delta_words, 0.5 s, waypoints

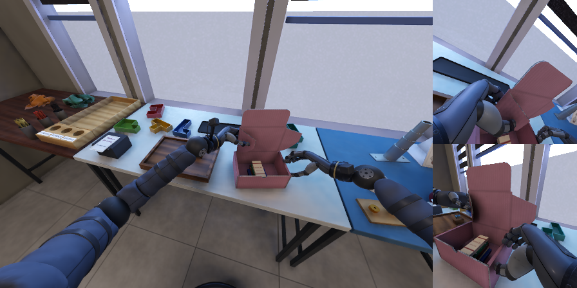R 298 472 403, -67 73 15, -13 -31 94, 44, tips 15 18 124, 21 77 125, 4 76 126, -13 77 122, -27 79 109. L 120 395 491, 94 34 2, 2 0 -100, 34, tips 15 -16 125, 21 -65 125, 4 -65 125, -13 -66 122, -28 -68 109. Base. Head 4 41. Camera 557, 0 65 76, 100 0 0

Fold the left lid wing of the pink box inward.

R left 1 down 6 tipnear 1 close 2t502501500i498497500m500500500r500500500l500500500 L right 1 down 1 away 5 ccw 1 close 10t499496500i500508500m500507500r500511500l500510500 B500500500 E504502
